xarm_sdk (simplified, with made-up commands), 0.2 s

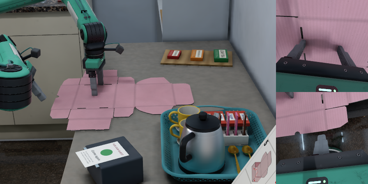R 418 -43 845, 50 8 -86, 4 -100 -7, 0. L 592 99 815, 1 0 -100, -14 -99 0, 88. Base. Camera 773 -1409 1460, -2 91 -41, 100 1 -3
right.set_servo_cartesian([417.8, -43.3, 845.4, -175.5, -30.1, 0.0])
right.set_gripper_position(0)
left.set_servo_cartesian([592.4, 99.5, 814.8, -179.9, -0.5, -8.1])
left.set_gripper_position(678)
base.move(0.0, 0.0, 0.0)

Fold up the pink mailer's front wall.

right.set_servo_cartesian([418.7, -43.3, 841.7, -175.6, -30.0, -0.1])
right.set_gripper_position(1)
left.set_servo_cartesian([592.1, 100.9, 801.2, -179.6, -0.3, -7.5])
left.set_gripper_position(682)
base.move(-0.1, 0.0, 0.0)
